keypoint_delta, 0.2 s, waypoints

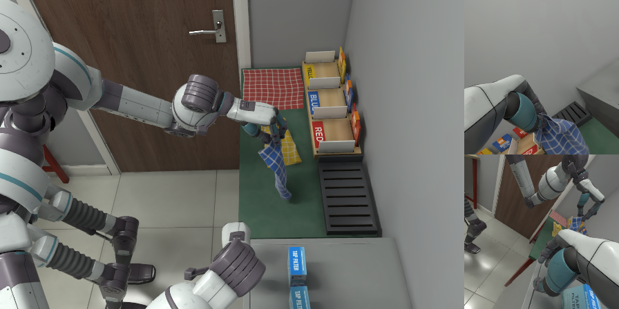R -62 935 410, 1 100 0, 4 0 100, 36, tips 21 30 153, 30 86 154, 6 86 155. L 55 846 717, 43 90 -5, -90 43 12, 0, tips 17 -45 154, 26 -61 154, 6 -60 154. Base. Camera 1125, -6 78 62, 100 8 0

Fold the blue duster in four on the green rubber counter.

R500500500500500496500500505t500500500i500500500 L500500500t507471489i503516493m501507496 B500500500
